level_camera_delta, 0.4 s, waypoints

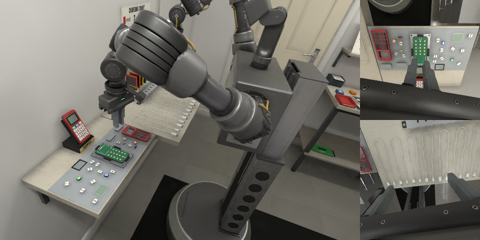R 11 368 992, 0 100 0, 23 0 97, 110. L -155 459 572, 0 100 0, -53 0 -85, 13. Base. Camera 645, 8 59 80, 99 -14 0

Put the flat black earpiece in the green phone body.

R500500500 L511505515500534500500 B500500500
